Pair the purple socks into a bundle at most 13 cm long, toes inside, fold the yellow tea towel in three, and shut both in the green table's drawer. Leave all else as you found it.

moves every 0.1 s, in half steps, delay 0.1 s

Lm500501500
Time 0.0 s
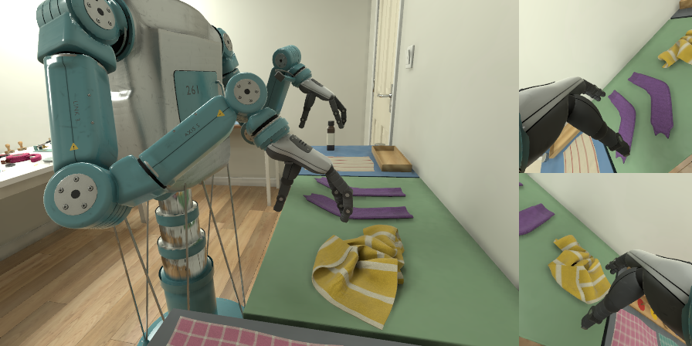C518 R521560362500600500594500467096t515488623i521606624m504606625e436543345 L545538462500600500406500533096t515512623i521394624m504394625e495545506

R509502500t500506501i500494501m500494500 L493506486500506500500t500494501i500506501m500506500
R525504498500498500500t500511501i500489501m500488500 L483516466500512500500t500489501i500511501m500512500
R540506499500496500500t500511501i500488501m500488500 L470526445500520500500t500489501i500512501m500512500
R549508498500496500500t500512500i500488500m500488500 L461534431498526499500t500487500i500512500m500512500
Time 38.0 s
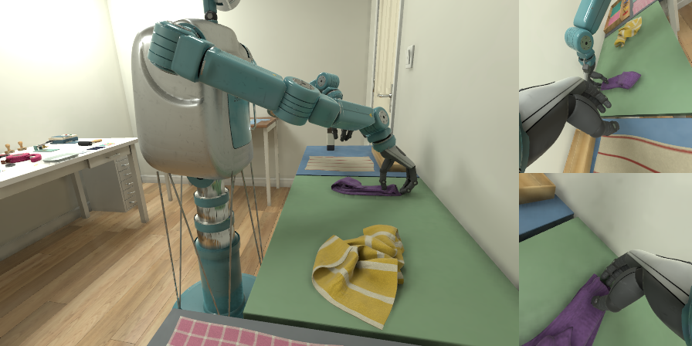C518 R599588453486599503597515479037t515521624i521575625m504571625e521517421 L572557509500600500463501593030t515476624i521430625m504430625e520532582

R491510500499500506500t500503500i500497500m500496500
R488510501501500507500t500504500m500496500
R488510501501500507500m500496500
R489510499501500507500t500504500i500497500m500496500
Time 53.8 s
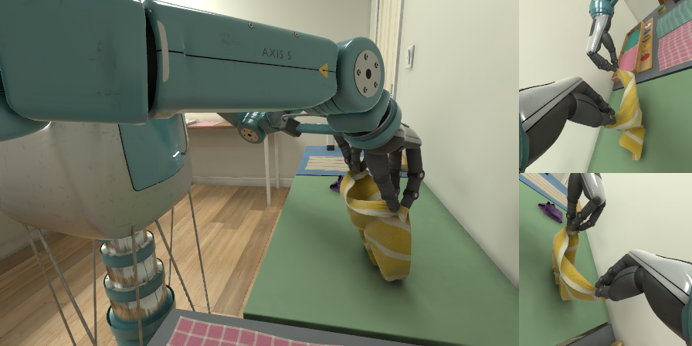C518 R550546343523597507579477557000t515538626i522548625m503547625e461498284 L549546384517597483456523587000t514463626i521451625m505452626e496536467

R528428521513524477500 L547426537481476485500
R526428521511522476500 L549428538483476485500
R528428520510522478500 L549428538483476485500
R528428520510524478500e517506516 L548426535481476485500
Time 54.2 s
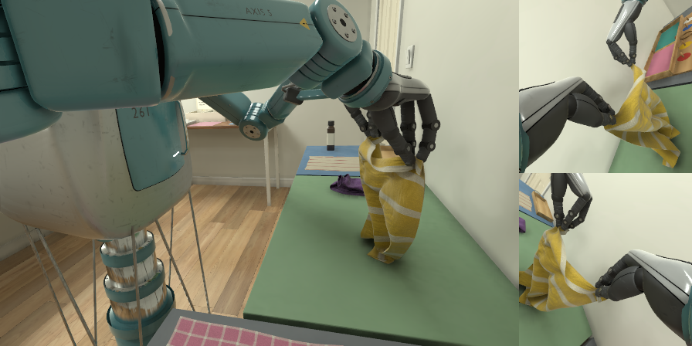C518 R555532347537592510582462543000t515538626i522548625m503547625e462498284 L558532391528593475446537575000t514463626i521451625m505452626e496535471

R528426520511524476500 L548426535481476485500
R528426521511524476500 L547428537481476485500
R528428521511524476500 L549428538481476485500
R528430521508524477500 L548428535481476485500
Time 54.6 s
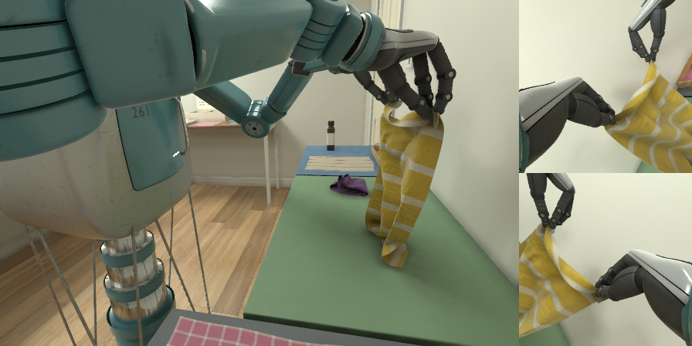C518 R561516351553584509581446525000t515538626i522548625m503547625e466500288 L568516399543585469439553559000t514463626i520451625m505452626e497533472

R528430521508524477500 L548430535483476485500
R527436519509522480500e532500537 L543436531484478486500
R521446516508518482500e527496532 L537446526485480489500
R515462511506512487500 L523464517490486493500
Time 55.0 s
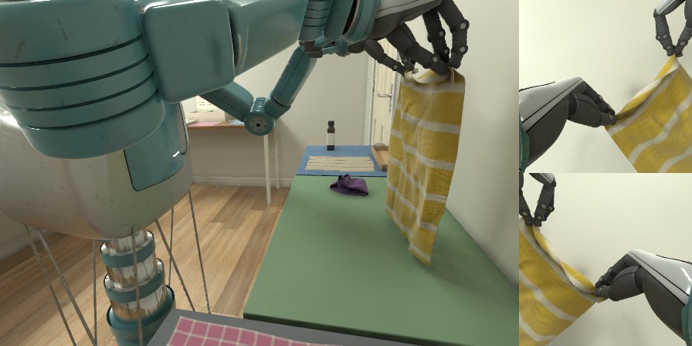C518 R568501355567574505574433508000t515538626i522548625m503547625e472501296 L579501406557575467437566541000t514463626i520451625m505452626e500530470

L509482509495494496500
hold
hold
R500502500498500499500 L501502498
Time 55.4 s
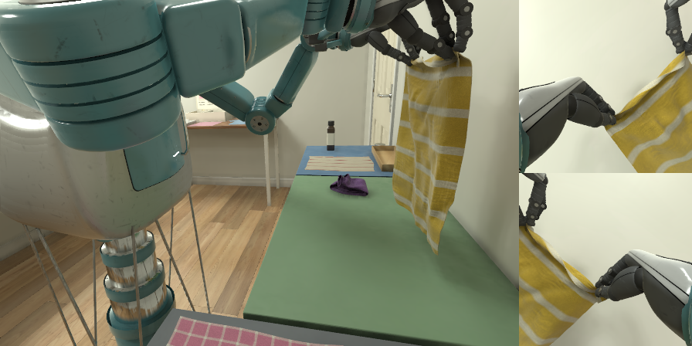C518 R570496357571571503571429502000t515538626i522548625m503547625e474501299 L582496408561572467437570534000t514463626i520451625m505452626e501530469

R500500500
hold
hold
hold
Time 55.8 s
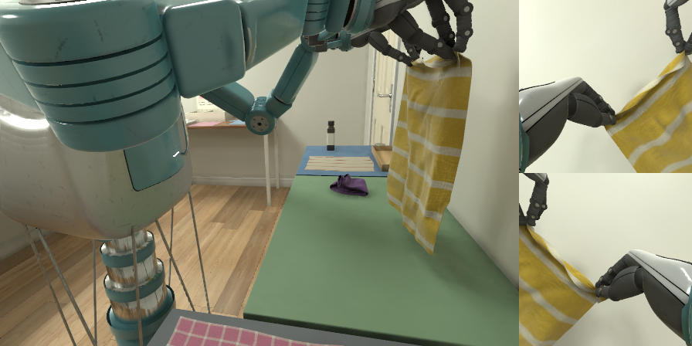C518 R570496357571570502570429503000t515538626i522548625m503547625e474501299 L582497408561572467437570534000t514463626i520451625m505452626e501530469

hold
hold
hold
hold
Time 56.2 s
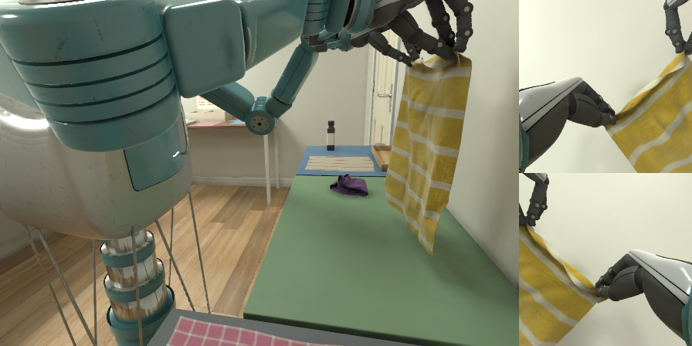C518 R570496357571570502570429503000t515538626i522548625m503547625e474501299 L582497408561572467437570534000t514463626i520451625m505452626e501530469

hold
R480520506500498509500 L478518505506500507500
R457538511499498517500 L457538511509502513500
R443548513496498522500 L443548513511504518500
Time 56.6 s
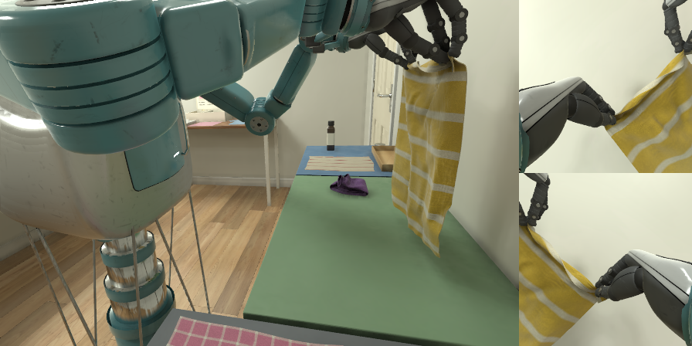C518 R567499357568573503573432503000t515538626i522548625m503547625e474501299 L579499409559574468435567536000t514463626i520451625m505452626e500530469

R442550515497496525500 L441552514512504521500
R442554515496496527500e490502489 L441554513514504522500
R441554514496496527500e492502490 L441554513514504522500
R440552516497496525500e493504492 L439552514514504522500
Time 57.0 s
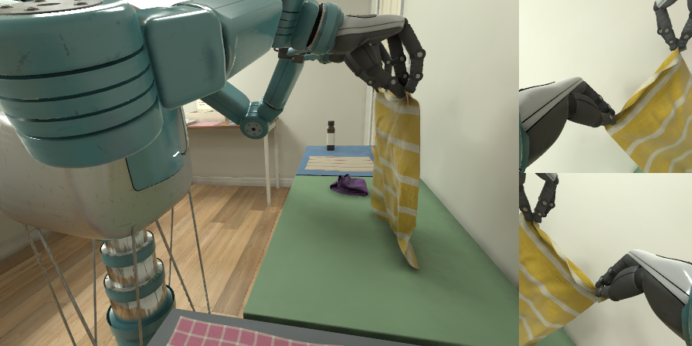C518 R554510360554584502584446507000t515538626i522548625m503547625e472503296 L566510412547584474428554543000t514463626i520451625m505452626e496534475

R440554516497496525500e494508495 L441554514515504520500
R442554515497498525500e495508497 L441554513515504520500
R442554515496498527500 L441554513514504522500
R442554515496496527500 L440554512514504522500
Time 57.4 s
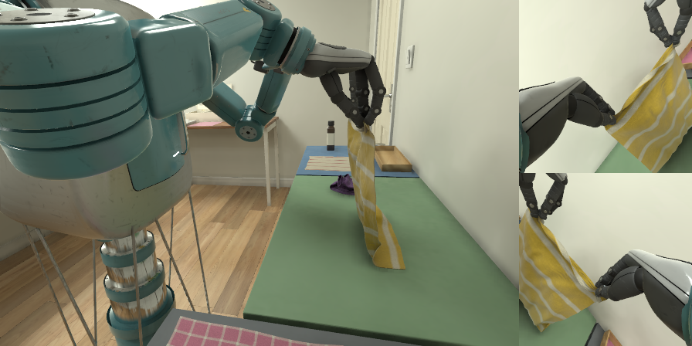C518 R541522363539592502592461510000t515538626i522549625m503547625e470504295 L553522415533593482422538550000t514463626i520451625m505452626e491537479

R441554517497496525500 L441554514514504522500
R441554514497496525500 L441554514514504522500
R440554516499496526500 L441554513514504522500
R442554515499496526500 L441554513514504522500
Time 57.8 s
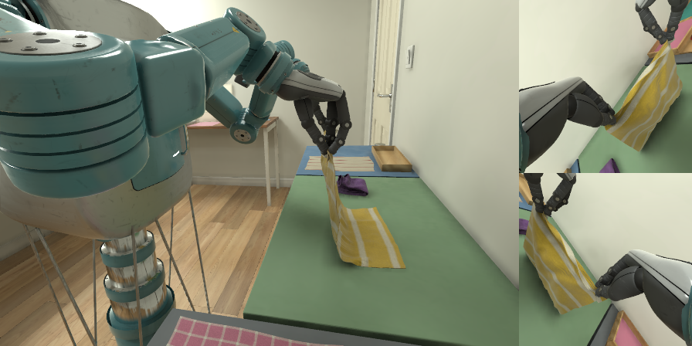C518 R528534367521598500597479513000t515538626i522549625m503547625e469508296 L540534418518598490419520555000t514463626i520451625m505452626e487539483

R442554515496496527500 L441554513514504522500
R441554517496496527500e500514509 L441556513515502520500
R441556517497498525500e500516509 L441556513515502520500
R442556515497498525500 L440554512514504522500
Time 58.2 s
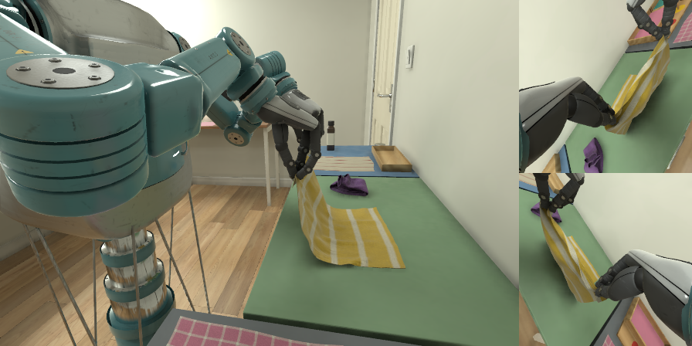C518 R515545370502600499599498516000t515538625i523549625m503547625e468512297 L527545421503600500418503558000t514463626i520451625m505452626e482542486

R442554515497496525500 L440554512514504522500
R442554515497496525500 L441556514514504522500
R441556514497496525500 L441556513514504522500e475504517
R445552514496496522500 L444552512513504519500e483496523
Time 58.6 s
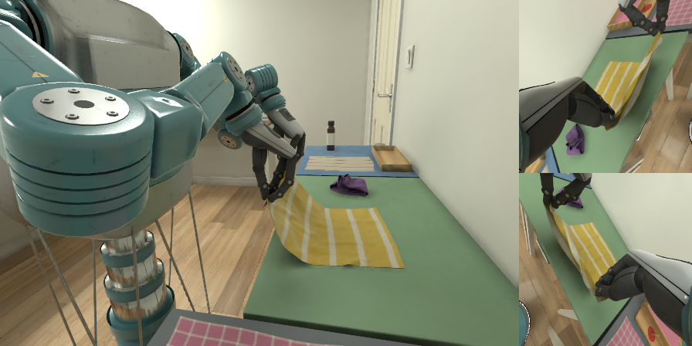C518 R503555373487599497597514518000t515539625i523549625m503547625e468517299 L515555423490599509421486559000t514463626i520451625m505452626e476544488

R452544513497496521500 L453544511512504517500e487498518
R472528509499498513500 L472528507e491502509
R490510502 L490510502
hold
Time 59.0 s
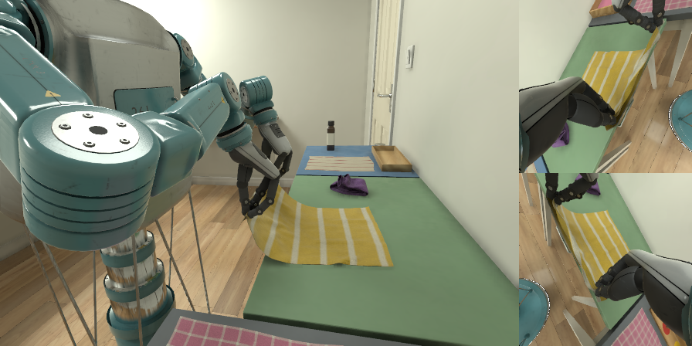C518 R493564375473596494594527520000t515539625i523549625m503547625e466521302 L505564426479596517424473560000t514463626i520451625m505452626e473544492

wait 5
L502500501
hold
hold
hold
R520502500499504502500 L514502504500492500500
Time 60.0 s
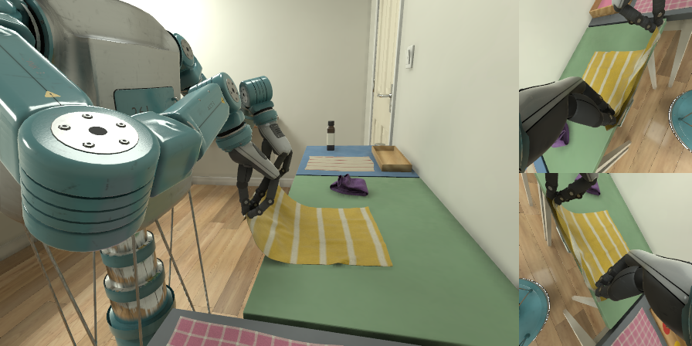C518 R493564375473596495594527519000t515539625i523549625m503547625e466521302 L505564426479596517424473560000t514463626i520451625m505452626e473544492

R542506504500506504500 L530504507499484497500
R562508504499510506500 L546506510495476496500
R573512505498512508500 L554510512494472493500
R573520503498512508500 L556522508495472491500
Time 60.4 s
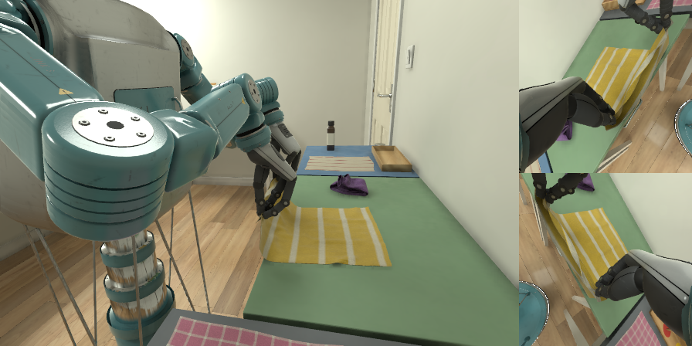C518 R503565376470595496594531514000t515539625i523549625m503547625e469521304 L512565427479597512417476550000t514463626i520451625m505452626e473544492

R572530500498510508500 L557534504495476487500
R561542497499508511500 L554546498492482483500
R551550495499508513500 L548554496493486481500
R543556493499506511500e511504529 L542562495493488481500
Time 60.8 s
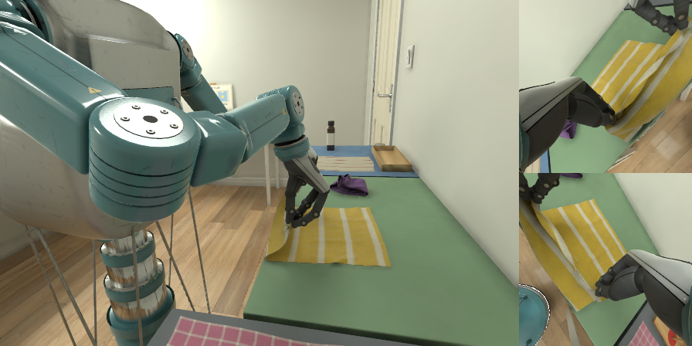C518 R516573376461592497592539507000t515539625i523549625m503547625e473521312 L524573427487599505408486537000t514464626i520451625m505452626e470546491

R538558493500504509500 L534566494493490481500
R528552496500504504500 L520562496493494486500
R515542496499502502500 L505550498495498491500
R506524496 L500528500498500495500
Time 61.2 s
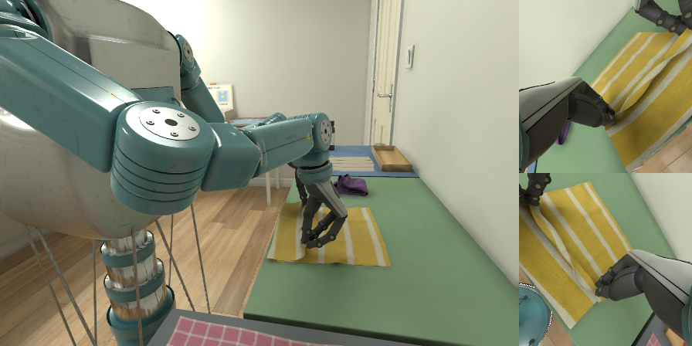C518 R523584375456590498590544504000t515539625i523549625m503547625e475522318 L530586426497600501405497531000t514463626i520451625m505452626e464549490

L498510499
hold
hold
hold
R504500500t501514495i498493497m501498498 L503500499t502483495i500505498m500502498
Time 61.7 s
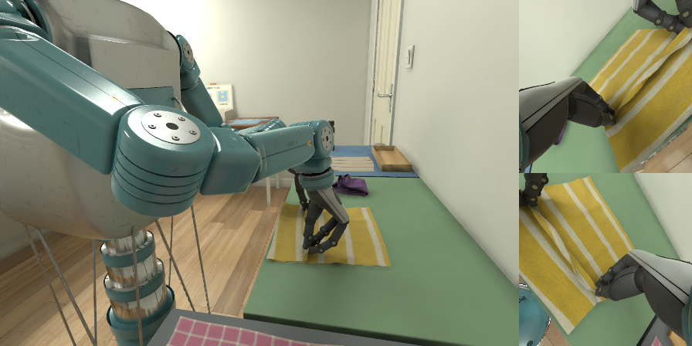C518 R523586374456590498590544504000t515539625i523549625m503547625e475523319 L530588426499600500405499532000t514464626i520451625m505452626e462549491

R506498501t501502498i499505500m501509500 L504500500t501496498i501494501m499491500
R507498499t500488499i499517501m500518500 L504500500t501510498i501482501m499484500
R507498499t500482499i500521501m500522501 L504500500t501516498i500477500m500481500
R507498499t500481500i499520499m500517500 L505500498i500479499m500486500
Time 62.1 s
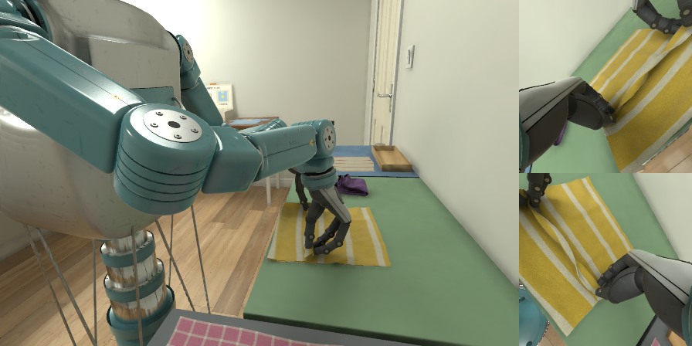C518 R525586374456590498590544504008t515535624i522558626m504559625e475523320 L531588426499600500405499532008t515466625i521443627m504441625e463549490

R507498499t500490500i499510499 L505498498i500489499m500489500
R507498499 L505498498t500503500m500494500
R507498499 L505498498
R507498499 L504500500
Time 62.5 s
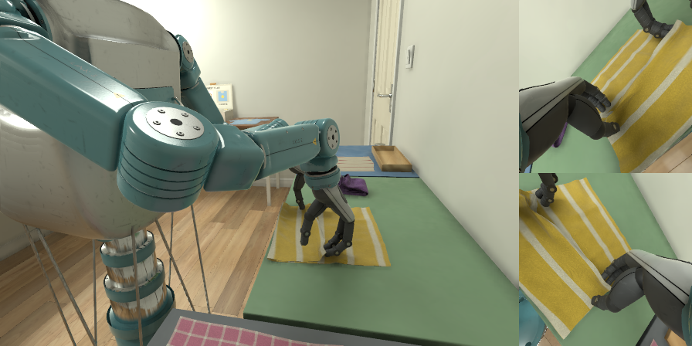C518 R526585374456590498590544504036t515521624i521573625m504572625e476523321 L532588426499600500405499532035t515479624i521428625m504429625e463549490

R509496500 L504496500
R514494498501502494500 L514482498
R522490495500504485500 L526468496
R535484490502506477500 L550466497
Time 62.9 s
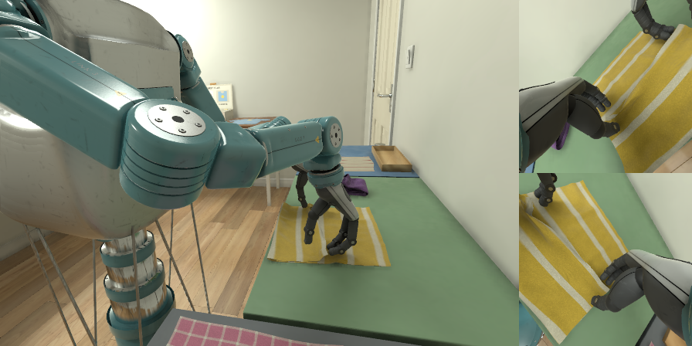C518 R529584374459591498591541503036t515521624i521573625m504572625e476522321 L534586426499600500405499532036t515479624i521428625m504428625e465549489

R550482483500506471500 L574474497500498500500
R566482476499506469500 L589480497
R577482472499504469500 L593484499
R582484470501504470500e506486496 L591484498499498497500
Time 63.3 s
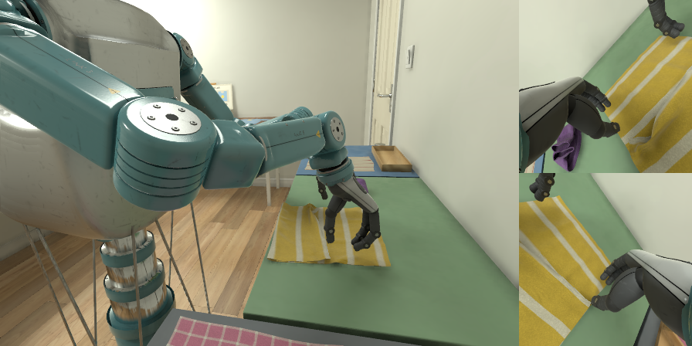C518 R541581370478598500598522500036t515521624i521573625m504572625e476521318 L550581425498600500405498531036t515479624i521428625m504428625e475546484

R578486470501502470500 L587486498
R565488475498502475500 L572490498
R547490480499502482500 L555492499
R525494489501502489500 L529494500
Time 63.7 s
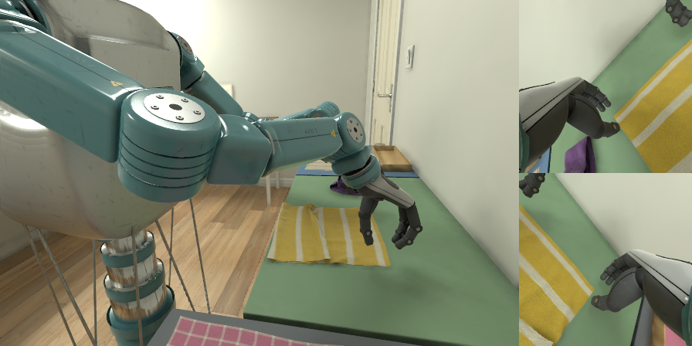C518 R557578364496600500600504498036t515521624i521573625m504572625e477519319 L566578425499600500405499530036t515479624i521428625m504428625e486542477

L511498501
L500500500
hold
hold
R498518508 L497516497501500498500
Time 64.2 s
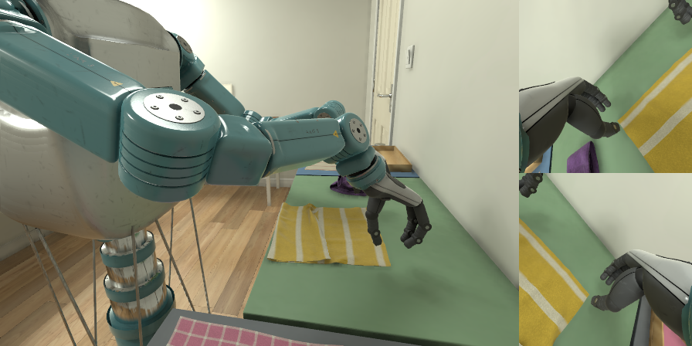C518 R559577363500600500600500497036t515521624i521573625m504572625e477519319 L569578425499600500405500530036t515479624i521428625m504428625e489540476

R496534514 L496532494501502498500
R493542519498502499500 L493542490
R494540517 L493542490
R493540519 L493540490499502497500
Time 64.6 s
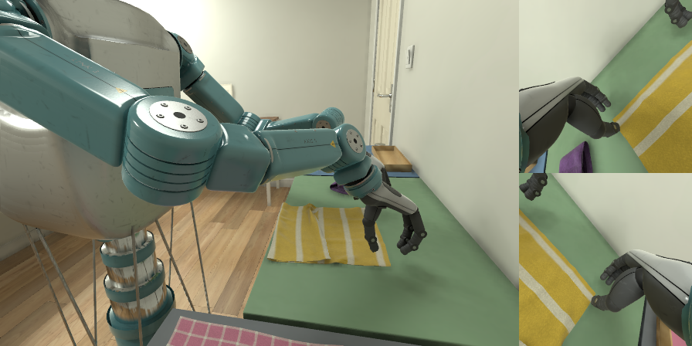C518 R558583366500600500600500497036t515521624i521573625m504572625e477522322 L568583424500600500405500531036t515479624i521428625m504428625e487542475

R496536514501502498500 L494536493
R498522510 L497522497
R499508502
hold
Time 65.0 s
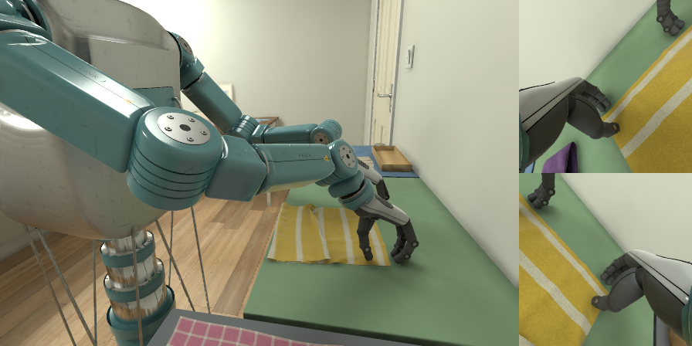C518 R557589369501600500600499496036t514521624i521573625m504572625e476525326 L567589422501600500405501532036t515479624i521428625m504428625e485544474

hold
R498508499t501506500i500495500m500495500 Lt500494500i500505500m500505500
R496508500 L497506501
R494508499m500495500 L496506500i500505500m500505500
R494508499t502505500i500495500m500495500 L495506502t501495500i500505500m500505500
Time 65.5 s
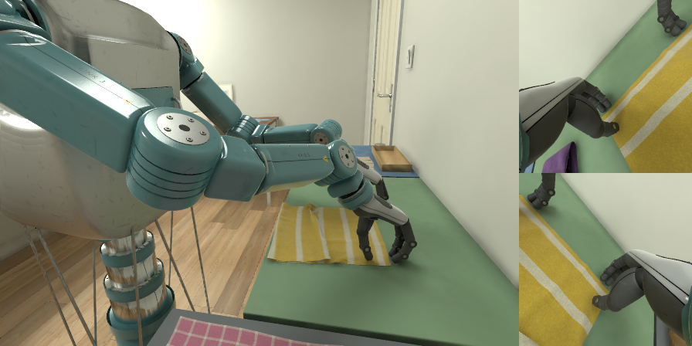C518 R557589369501600500600499496030t513523624i521569625m504569625e476525326 L567589422501600500405501532030t514477624i521431625m504431625e485544474

R494508499t502504500m500495500 L495506502t501495500i500505500m500505500
R494508499499500497500t502504500i500495500m500495500 L495506502499500497500t501495500i500505500m500505500
R493508501t502504500i500495500m500495500 L493508501t501495500i500505500m500505500
R493510501t501504500i500495500m500495500 L493508501t501495500i500505500m500505500
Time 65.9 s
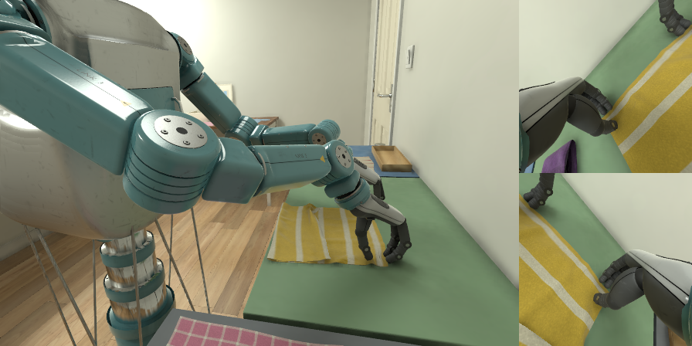C518 R556589369501600500600499496021t514528624i521564625m504563625e475525325 L566589422502600500405502532021t514472625i521437625m504437625e484544474

R493510501t501503500i500495500m500495500 L495508502t502495500i500506500m500505500
R494508499t502503501i500495500m500495500 L495508502t502495500i500506500m500505500
R494508499t502503501i500495500m500495500 L495508502t502495500i500506500m500505500
R493508501t502503501i500495500m500495500 L493508501t502495500i500506500m500505500
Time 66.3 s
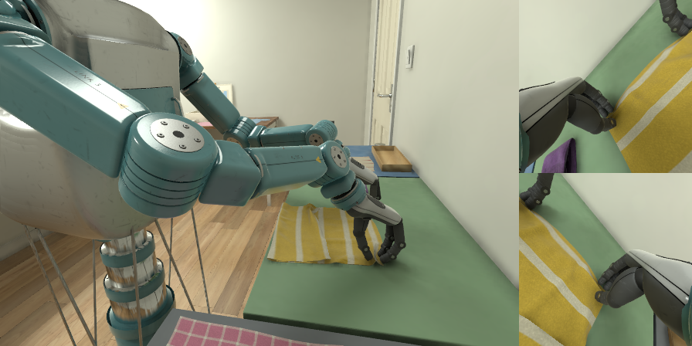C518 R554589369502600500600498496010t513533624i521558625m504557625e474526324 L565589423503600500405503532010t513467624i521443626m504443625e483545475

Rt502504500i500494500m500495500 Lt502495500i500506499m500505500
R496510500501500498500t502504500i500494500m500495500 L497508501500500500500t502495500i500507499m500505500
R498508499t502504500i500494499m500494500 Lt502494500m500506500
Rt502505500i500494498 L498510499500500500500t502493499m500506499
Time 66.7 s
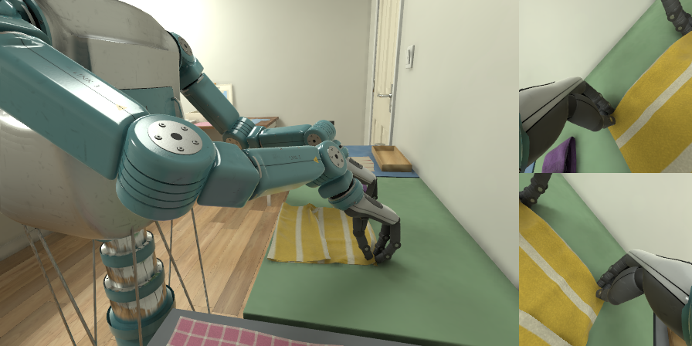C518 R553589370503600500600497496001t513537624i521552626m504552626e474526323 L564589423503600499405503532000t513464625i521449625m504448626e482545476

Rt502506500 Lt502495499i499502500m500502499
Rt502506499i500496499m501497498 L497510501t502489497i499505498m500504498
Rt503511496i499493497m501494497 Lt503485495i499508497m501505497
Rt503515495i499489496m501492496 Lt503484495i499509497m501506497
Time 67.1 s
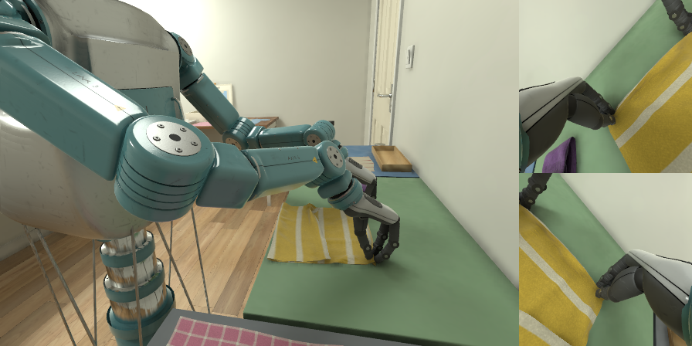C518 R554589370503600500600497496000t513537625i521550625m503550627e474526323 L564589423504600499405504532000t513463625i521451625m504449626e482545476

Lt503483495i499509497m501506497
hold
hold
R492488498 L495486502m500507497
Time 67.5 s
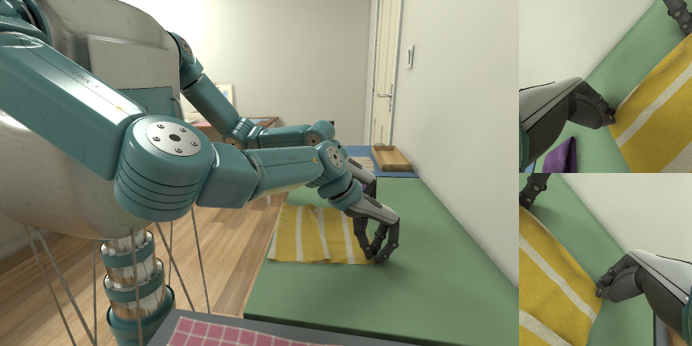C518 R553589370503600500600497496000t514538625i522548625m504549626e474527323 L564589423503600499405503532000t514462625i522451625m505450626e482545476

R487464500 L488464503
R485442500t502515495 L485440504
R484440501 L482438505
R491460500 L489460504
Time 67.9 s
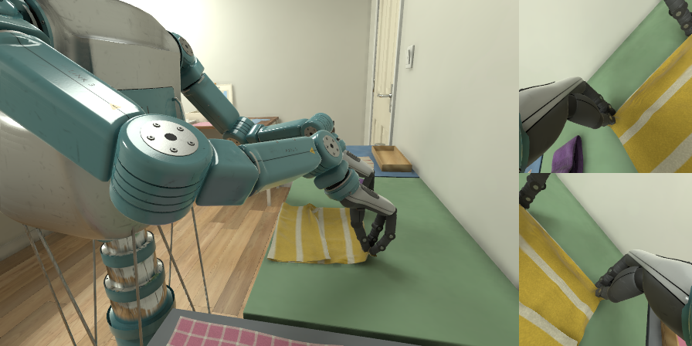C518 R552584370503600500600497496000t514538625i522548625m504548626e473525319 L562584423503600499405503532000t513462625i522452625m504450626e482545478

R496486498
hold
hold
hold
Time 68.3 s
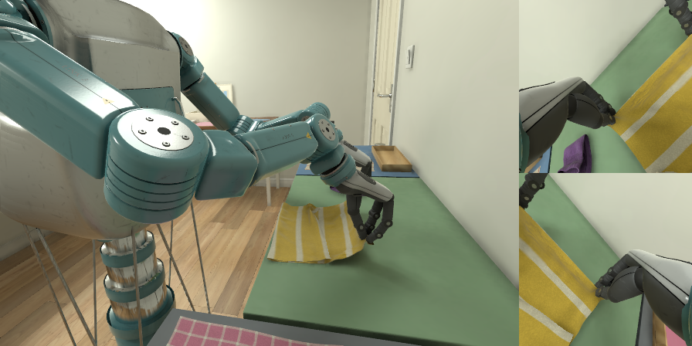C518 R550577370503600500600497496000t514538625i522548625m504548626e473524317 L560577424503600499405503532000t514462625i522452625m504450626e482544479

R490482502499498497500 L488482501499502497500
R476462504498496495500 L474462504498504495500
R457448507499496488500e488490464 L455448508496504489500
R442448511499496484500 L438448511494504484500
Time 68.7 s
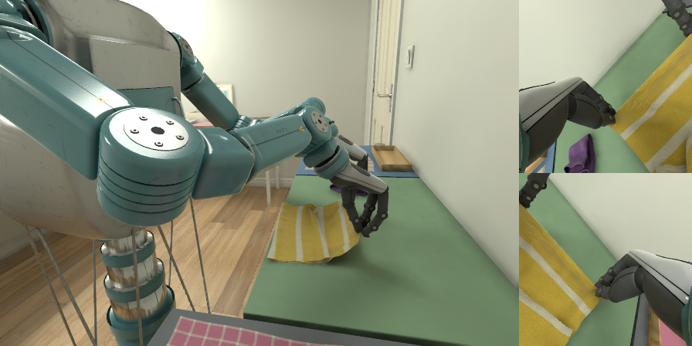C518 R547572370506600499600494498000t514538625i522548625m504548626e473523315 L557572424506600498406506533000t513462625i522452625m504450626e481544481

R426460512499496478500 L425460514490502478500
R416478514499498473500 L417478517489500475500
R414504515499500469500 L414504515488500473500
R416530514499500469500e448546485 L416528514489500471500
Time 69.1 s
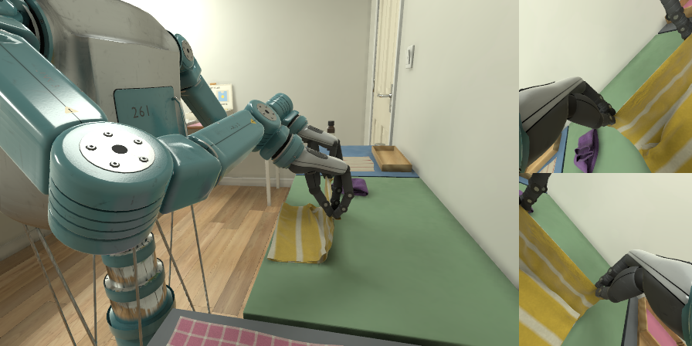C518 R532565373524597499597476500000t514538625i522548625m504548626e467526307 L542565427522597492409524533000t513463625i522452625m504450626e468546492

R422550512501500470500e445548490 L423548515489500471500
R429560511500500471500e444550498 L430560514490500473500
R435568512499500478500e447548506 L438568511492500479500
R445568510499500482500e451540511 L445568510494500484500
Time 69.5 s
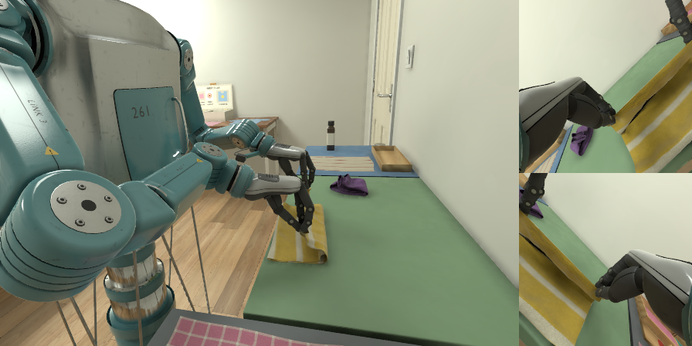C518 R517575375544590499590456499000t514538625i522548625m504548626e455536304 L526575429541590485416544531000t513463625i522452625m504451626e441548499

R459558508501500489500e465530510 L457560507496500489500
R473544505 L472546504
R488526503 L488526503
hold
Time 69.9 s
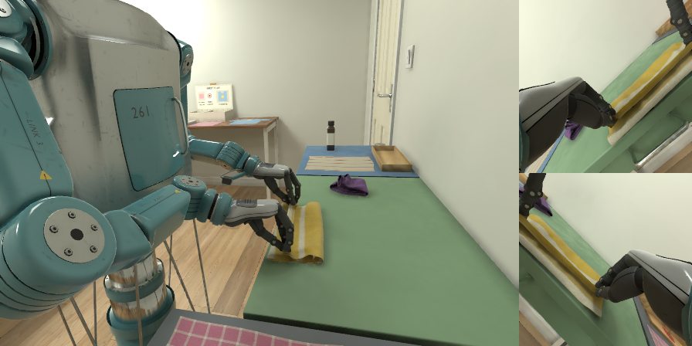C518 R509586377550587500587450499000t514538625i522547625m504548626e447542306 L519586430547587482419550530000t513463625i522452625m504451626e423548494

L500502500
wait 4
R502500501
hold
hold
hold
R498498499t502513496i498494498m501497498 L497500501t503485495i498506497m500504497
R496498500t501503498i499505501m500506500 L495498502t502496497i499494501m500495499
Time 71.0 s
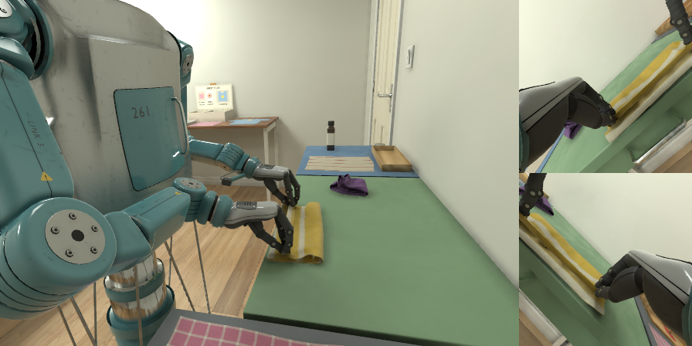C518 R509586377549587500587451499000t514538625i522547625m504548626e447543307 L519586430547587483419550530000t513463625i522452625m504451626e422548494

R493498501t501492499i499515501m500516501 L494498504t502507499i500485502m500484501
R492498503t501489499i500515500m500514500 L495498502t502511499i500481501m500484500
R492498503t501488500i499518499m500514499 L493496501t502513500i500482499m500487500
R493498501t500493500i500511499m500508499 L493496501t500507500i500490499
